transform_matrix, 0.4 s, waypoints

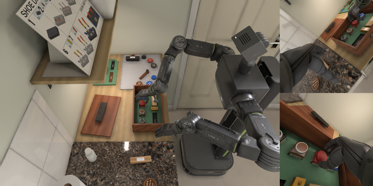R 602 -14 70, 9 -2 -100, 97 -22 10, 41, tips 13 13 104, 20 66 105, 5 66 105, -8 36 47, -18 35 43. L 468 285 191, 0 0 -100, -97 25 0, 81, tips 13 10 103, 18 -89 104, 3 -90 105, -11 -90 102, -24 -88 86. Base. Camera 576 732 1088, 3 -63 -78, -100 -1 -3
right matrix: 0.218 0.972 0.093 0.602 0.976 -0.217 -0.023 -0.014 -0.002 0.096 -0.995 0.070; gripper: 0.041; thumb: 0.013 0.013 0.104; index: 0.020 0.066 0.105; middle: 0.005 0.066 0.105; ring: -0.008 0.036 0.047; little: -0.018 0.035 0.043
left matrix: -0.250 -0.968 -0.004 0.468 -0.968 0.250 -0.001 0.285 0.002 0.004 -1.000 0.191; gripper: 0.081; thumb: 0.013 0.010 0.103; index: 0.018 -0.089 0.104; middle: 0.003 -0.090 0.105; ring: -0.011 -0.090 0.102; little: -0.024 -0.088 0.086
base: 0.000 0.000 0.000

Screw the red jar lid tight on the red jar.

right matrix: -0.380 0.920 0.094 0.602 0.925 0.378 0.037 -0.014 -0.001 0.101 -0.995 0.074; gripper: 0.046; thumb: 0.013 0.010 0.104; index: 0.020 0.068 0.105; middle: 0.005 0.069 0.105; ring: -0.008 0.034 0.054; little: -0.018 0.033 0.049
left matrix: -0.249 -0.968 -0.004 0.468 -0.968 0.249 0.000 0.286 0.001 0.004 -1.000 0.190
